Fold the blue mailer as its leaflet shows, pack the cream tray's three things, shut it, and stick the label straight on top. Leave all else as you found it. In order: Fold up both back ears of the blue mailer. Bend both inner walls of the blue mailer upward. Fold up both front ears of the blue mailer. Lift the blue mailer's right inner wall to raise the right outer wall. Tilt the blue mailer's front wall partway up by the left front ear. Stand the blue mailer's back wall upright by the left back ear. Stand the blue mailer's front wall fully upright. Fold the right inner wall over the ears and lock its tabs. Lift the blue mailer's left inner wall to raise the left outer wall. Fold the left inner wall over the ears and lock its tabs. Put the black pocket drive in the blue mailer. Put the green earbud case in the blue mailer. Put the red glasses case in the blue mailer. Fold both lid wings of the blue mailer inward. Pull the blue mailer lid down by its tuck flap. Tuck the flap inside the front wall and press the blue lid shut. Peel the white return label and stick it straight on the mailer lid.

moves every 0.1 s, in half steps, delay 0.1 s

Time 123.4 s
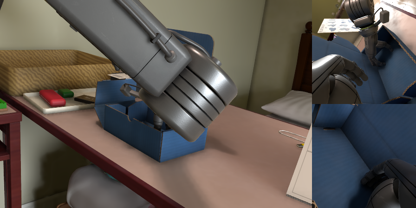C516 R511578447500600500548500588052t513510605i517572606m504578605r489579602l477580590e511524351 L478540479527596511421515560046t513490605i518432605m504432606r490431602l477429592e379483502

Ri500505499 L430534583439484456500
L438560584439486456500
Ri500501500 L450576576446488460500
L464576563456492464500e486604463
Rt500491500 L476558540470494472500e499588469
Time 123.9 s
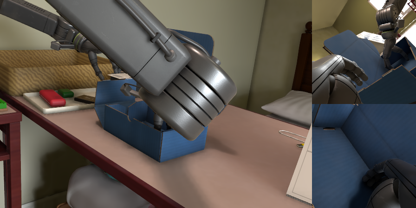C516 R511578447500600500548500588055t513510605i517578605m503577605r489579602l477580590e511524352 L467550494552582477427557539046t513490605i518432605m504432606r490431602l477429592e364499495

L486536520e500560478
hold
Ri500501500
hold
hold
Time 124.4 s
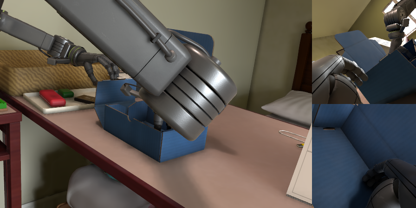C516 R511578447500600500548500588055t513509605i517578605m503577605r489579602l477580590e511524352 L466555497558577472431564533046t513490605i518432605m504432606r490431602l477429592e364506492

L511516486500504500500
L519530473500508500500e524536490
L533538455498512498500e536554482
L543534445498516498500e543564477
L550526438497518495500e548566472
L552518436497520493500e554564471
